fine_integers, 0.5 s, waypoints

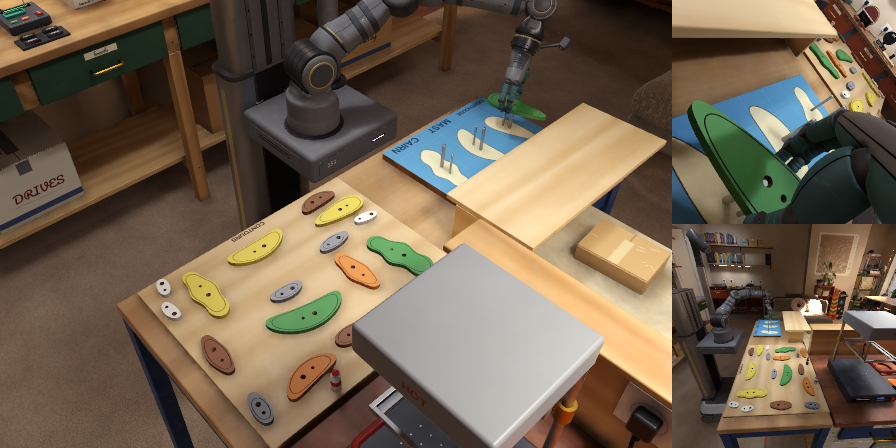R 422 303 89, 0 0 -100, 24 -97 0, 46, tips 13 10 105, 18 68 106, 3 70 105. Base. Camera 1119 -831 916, -55 47 -69, 66 75 -2
42164,30319,8865,-31176,-3761,5,4625,1295,1010,10459,1765,6837,10555,337,6953,10535,0,0,0

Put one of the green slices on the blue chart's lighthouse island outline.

42148,30373,8171,-31170,-3775,-2,3147,1394,2892,10164,1690,5801,10439,368,6330,10416,-2,6,3
